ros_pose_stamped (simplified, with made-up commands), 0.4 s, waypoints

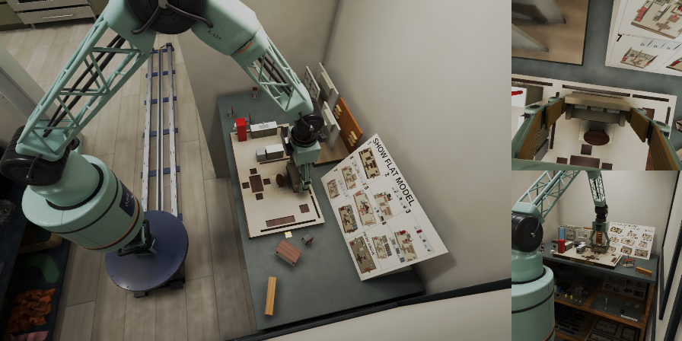R 850 -126 60, 5 -1 -100, -8 -100 0, 129. Base. Camera 540 -605 949, 14 52 -84, 96 -28 -1
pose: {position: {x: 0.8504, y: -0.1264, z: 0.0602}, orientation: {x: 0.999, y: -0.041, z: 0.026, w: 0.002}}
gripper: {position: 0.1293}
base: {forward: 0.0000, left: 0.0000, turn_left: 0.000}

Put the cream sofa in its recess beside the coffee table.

pose: {position: {x: 0.8489, y: -0.1264, z: 0.0559}, orientation: {x: 0.999, y: -0.041, z: 0.027, w: 0.002}}
gripper: {position: 0.1196}
base: {forward: 0.0000, left: 0.0002, turn_left: 0.000}
